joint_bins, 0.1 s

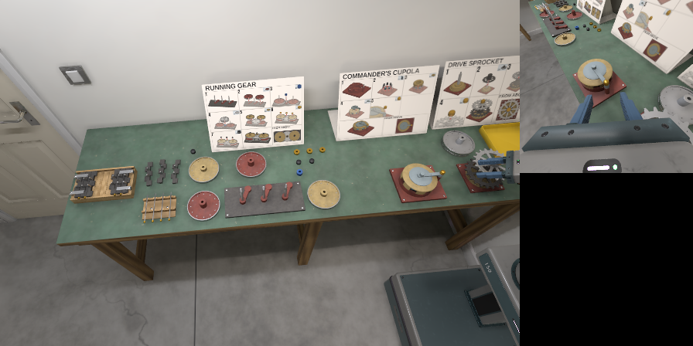R joints 58 5 -45 141 -100 -53 -135, 154 -375 165, 68 -39 -63, -49 -87 1, 50. Torso joints 523. Base. Camera 988 168 1127, -2 -53 -84, -100 9 -3

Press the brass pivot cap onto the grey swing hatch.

129 126 127 128 124 128 130 116 128 128 128 128
